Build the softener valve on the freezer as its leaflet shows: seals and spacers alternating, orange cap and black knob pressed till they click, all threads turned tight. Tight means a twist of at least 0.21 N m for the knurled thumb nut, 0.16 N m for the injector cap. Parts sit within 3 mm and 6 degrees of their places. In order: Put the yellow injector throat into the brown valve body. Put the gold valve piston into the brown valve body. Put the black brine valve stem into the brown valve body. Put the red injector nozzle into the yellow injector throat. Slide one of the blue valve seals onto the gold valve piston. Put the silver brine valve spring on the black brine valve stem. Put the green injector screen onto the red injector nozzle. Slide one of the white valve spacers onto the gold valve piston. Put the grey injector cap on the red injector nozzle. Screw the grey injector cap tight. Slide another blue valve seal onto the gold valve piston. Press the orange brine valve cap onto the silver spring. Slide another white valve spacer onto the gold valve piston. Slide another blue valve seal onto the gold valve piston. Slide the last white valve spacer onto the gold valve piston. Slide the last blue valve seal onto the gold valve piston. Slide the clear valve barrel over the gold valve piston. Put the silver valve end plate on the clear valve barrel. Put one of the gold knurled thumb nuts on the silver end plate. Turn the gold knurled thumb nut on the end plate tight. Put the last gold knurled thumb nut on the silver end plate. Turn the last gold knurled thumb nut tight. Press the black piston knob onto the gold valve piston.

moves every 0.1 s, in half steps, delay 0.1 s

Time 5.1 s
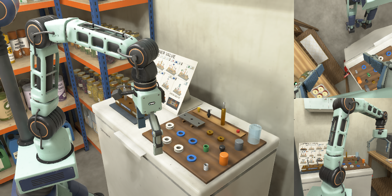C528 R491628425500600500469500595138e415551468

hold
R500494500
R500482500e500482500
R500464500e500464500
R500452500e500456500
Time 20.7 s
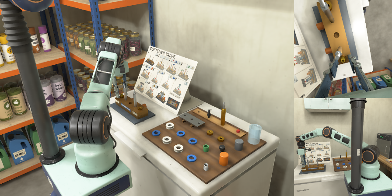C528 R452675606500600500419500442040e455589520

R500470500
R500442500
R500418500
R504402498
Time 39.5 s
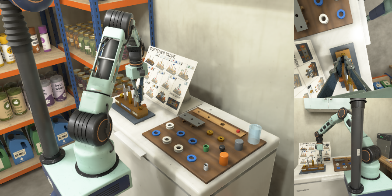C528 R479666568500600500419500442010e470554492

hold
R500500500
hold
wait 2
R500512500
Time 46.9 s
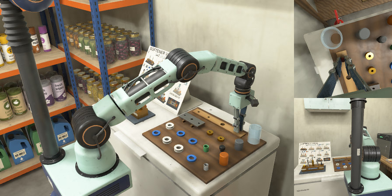C528 R592683514500600500418500442013e522586469

R431458527
R412468533
R403476536
R402478538
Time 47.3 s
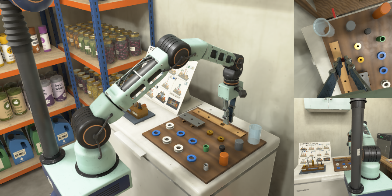C528 R578674520501600500418501442013e513572469

R401478540
R403478544
R406476546
R408476550
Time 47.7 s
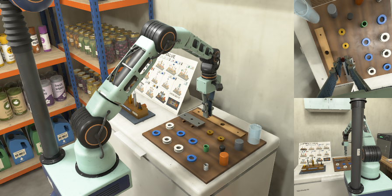C528 R557669529501600501418501442013e502560472

R407476554499500502500
R409476556
R411476557
R412476558
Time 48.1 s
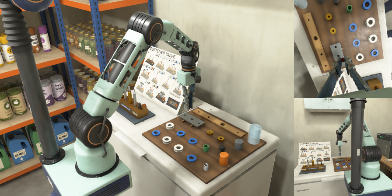C528 R536664541501600500418501443013e492555476

R415476560
R414476562
R413476563
R416476563
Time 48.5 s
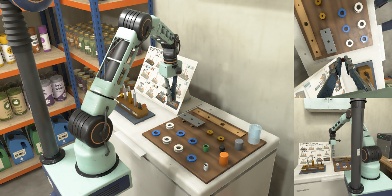C528 R517659554500600500418500443013e484553481

R418476564
R418476564
R416476566
R418476567
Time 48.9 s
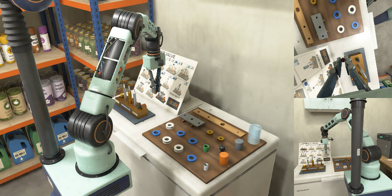C528 R499653568500600500418500443013e477555488

R418476567
R418476567
R419476565
R419476565
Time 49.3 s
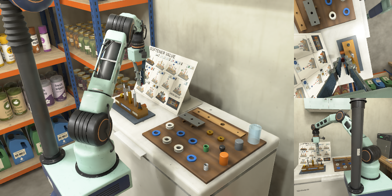C528 R480647583500600500418500443013e470560498

R416480566
R415488567
R424512562
R437546554
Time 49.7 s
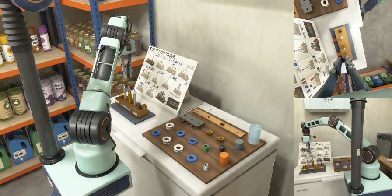C528 R462643598500600500418500442013e460572510

R457576536
R480590518
R497582505
R502562501
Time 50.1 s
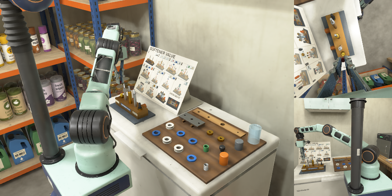C528 R452657606500600500418500442013e454586519

R500538500
R500514500
R500500500500500500500
hold
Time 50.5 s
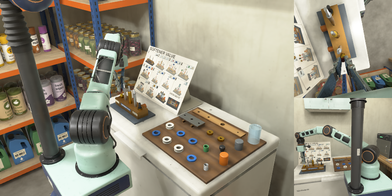C528 R452667606500600500418500442013e455587519

R500500500
hold
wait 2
R500512500
R501522498
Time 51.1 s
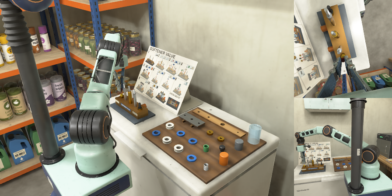C528 R452666606500600500418500442013e455587519

R501522498
R500516500
R500514500
R500512500
